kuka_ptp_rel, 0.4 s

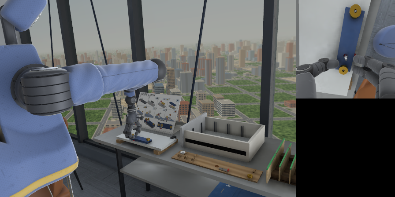R joints 90 -8 -110 71 -71 6 -26, 756 264 60, -1 0 -100, -96 -27 0, 35, tips 0 -29 158, 15 29 160, -15 29 160. Torso joints 741. Base. Camera -163 -959 684, 64 73 -23, 74 -67 -8

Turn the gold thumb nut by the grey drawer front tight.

PTP_REL {A1 0.18, A2 -3.29, A3 -0.99, A4 -2.87, A5 0.58, A6 1.45, A7 0.67}
GRIP(36.7)
SET_thumb({thumb_x 0.0, thumb_y -2.1, thumb_z 1.0})
SET_torso({t1 1.1})
SET_base({forward 0.0, left -0.1, turn_left -0.05})
